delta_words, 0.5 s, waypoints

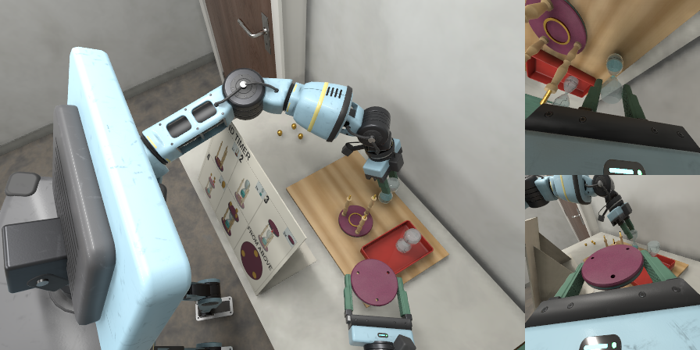R 167 710 130, 8 14 99, 100 1 -8, 95. L 272 781 402, 34 91 -25, 59 0 81, 36. Base. Camera 886, -9 86 50, 100 10 0

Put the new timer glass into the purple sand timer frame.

R right 0 close 11 L right 1 up 5 near 1 close 4
